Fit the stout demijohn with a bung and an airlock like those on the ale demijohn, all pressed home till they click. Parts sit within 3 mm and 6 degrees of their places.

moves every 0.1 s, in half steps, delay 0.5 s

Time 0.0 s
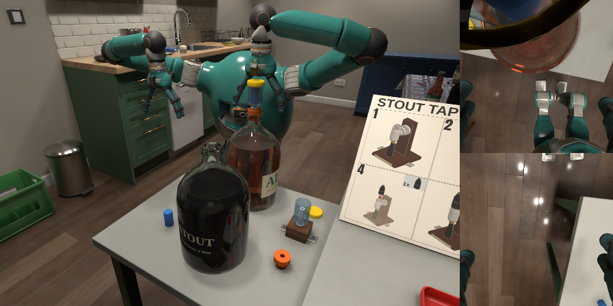C527 R437579489500600500593500462126t500425646i512574647m488574647e383534538 L521562449501600500407501537126t500575645i512426647m488426647e594519447

hold
R500496500 L500496500
R500486500e498502494 L500486502e495506490
R500474500e497498492 L500474502e491504485
R500464500e499488492 L500464500e491494487
R502454500498500500500e501480492 L502454500498500500500e489488489
R502448500e501476492 L500448500e490480493
R500454502e502472494 L500454500e492476497
R500460500e502470498 L500460500e494474498
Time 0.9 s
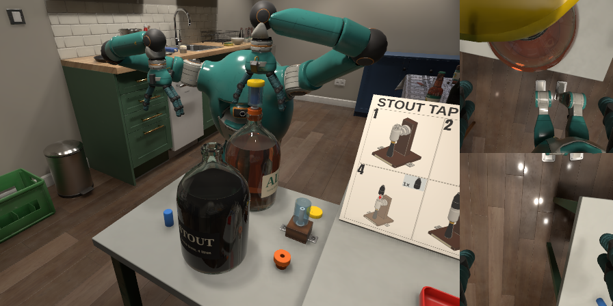C527 R437576489500600500593500462126t500425646i512574647m488574647e383534537 L521559449501600500407501537126t500575645i512426647m488426647e593520446

R500460500e504470498 L500460500e494474498
R500462500e504472498 L500460500e496472500
R500464500e502472498 L500464500e496472500
R500462500e504468500 L500462500e498470500
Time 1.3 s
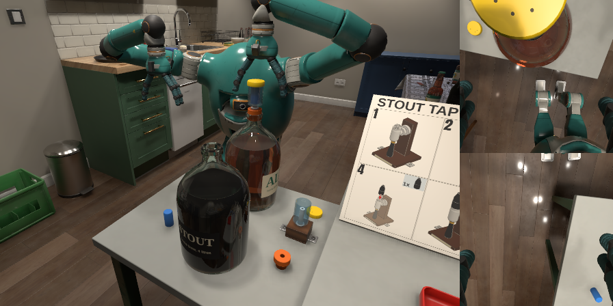C527 R437567489500600499593499462126t500425646i512574647m488574647e383530535 L521550449501600499407501537126t500575645i512426647m488426647e591517444

R500458500e504464502 L500458500e498466502
R500456500e504464502 L500456502e498464504
R500456500e504464502 L500456502e496466504
R500462500e504466502 L500462500e498470504
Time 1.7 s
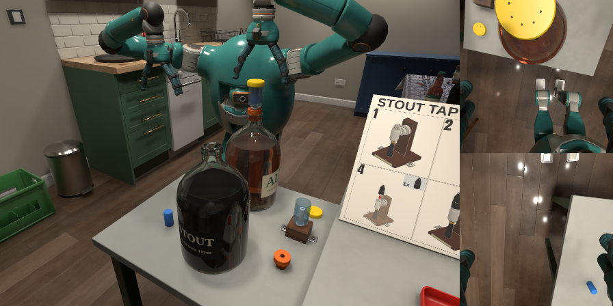C527 R437557489500600499593499462126t500425646i512574647m488574647e383524535 L521540449501600499407501537126t500575645i512426647m488426647e590511444

R500466500e504468504 L500466500e500470504
R500462500e506466506 L500462500e498468506
R500462500e506464508 L500462498e501466508
R500472500e506470508 L500472498e501470512
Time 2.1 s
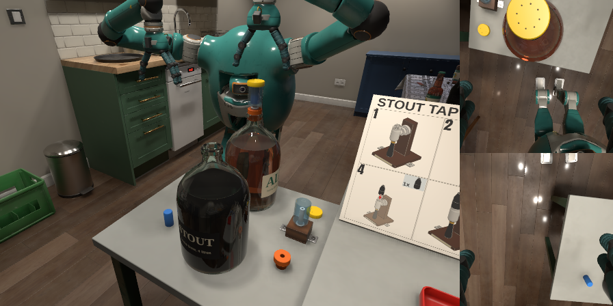C527 R437547489500600499593499462126t500425646i512574647m488574647e384516535 L521530450501600499407501537126t500575645i512426647m488426647e589503444

R500488498e506484504 L498488498502500500500e500486506
R500500498502500500500e504502498 L498502496e496506498
R500504498e502508494
hold
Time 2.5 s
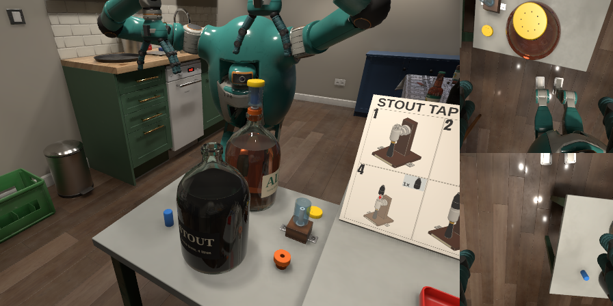C527 R437540489500600499593499462126t500425646i512574647m488574647e385509536 L521523450501600499407501537126t500575645i512426647m488426647e588496445

hold
hold
hold
hold
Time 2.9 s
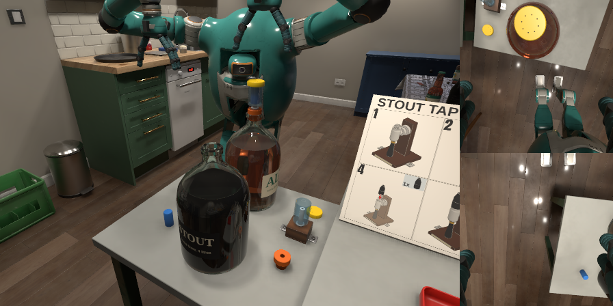C527 R437537489500600500593500462126t500425646i512574647m488574647e387505537 L521520449501600500407501537126t500575645i512426647m488426647e588493446

B501499498
B502499496
B503498495
B504498494
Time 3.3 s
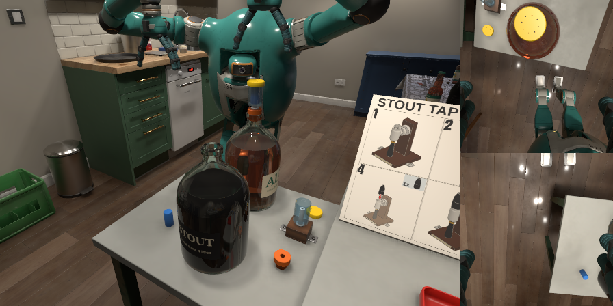C527 R437537489500600500593500462126t500425646i512574647m488574647e387506536 L521520449501600500407501537126t500575645i512426647m488426647e588494446

B505497492
B505497491
B506496490
B506496489
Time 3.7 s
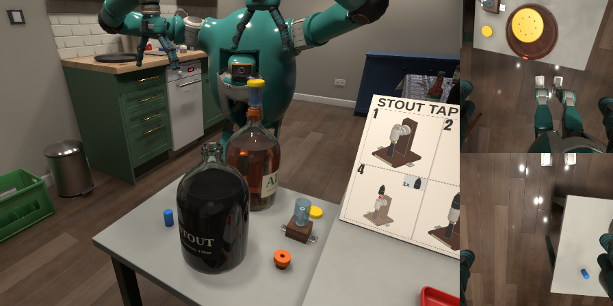C527 R436537489500600500592500462126t500425646i512574647m488574647e386505537 L520520449501600500407501538126t500575645i512426647m488426647e587494446

B507496487
B507496487
B508495486
B508495485
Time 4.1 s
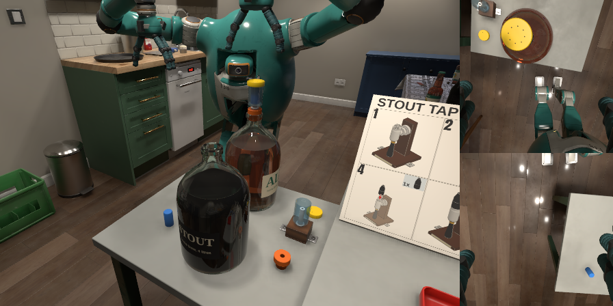C527 R433537490500600500592500460126t500425646i512574647m488574647e384505539 L516520447501600500408501540126t500575645i512426647m488426647e582494443

B509494485
B509494485
B509494484
B509495484
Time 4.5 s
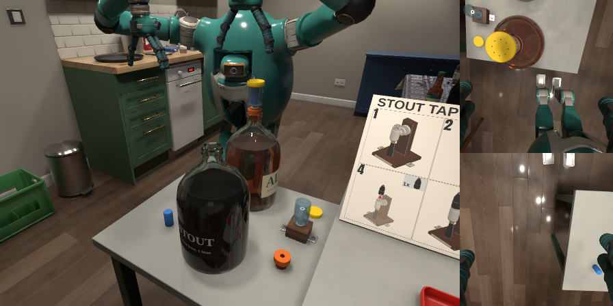C527 R428537491500600500590500456126t500425646i512574647m488574647e380505542 L509520446501600500410501543126t500575645i512426647m488426647e575494438

B509495484
B509495484
B508494485
B508494485
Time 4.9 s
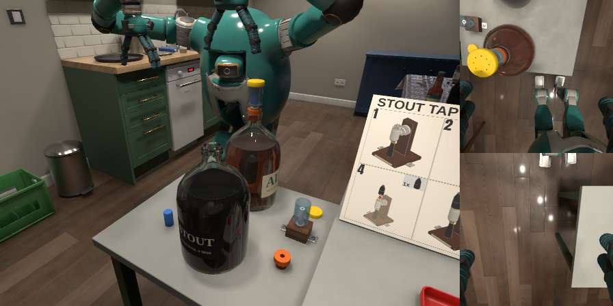C527 R420537493500600500588500452126t500425646i512574647m488574647e376505546 L499520443501600500412501548126t500575645i512426647m488426647e566494434

B508495486
B508495486
B507496487
B507496488
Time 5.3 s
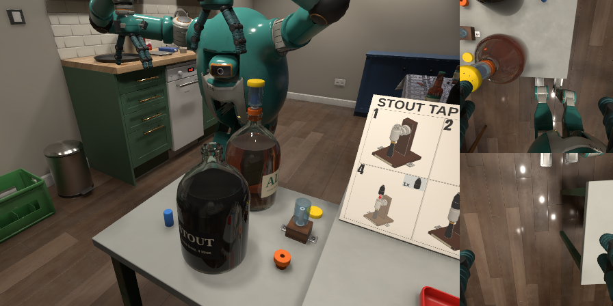C527 R413537495500600500585500447126t500425646i512574647m488574647e372505550 L489520442501600500415501552126t500575645i512426647m488426647e556494429

B506496489
B506496490
B505497492
B504498493
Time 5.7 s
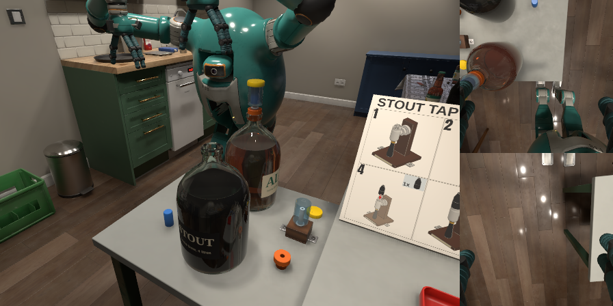C527 R407537498500600500583500444126t500425646i512574647m488574647e368505554 L481520441501600500417501556126t500575645i512426647m488426647e546494425

B503498494
B503498495
B502499497
hold
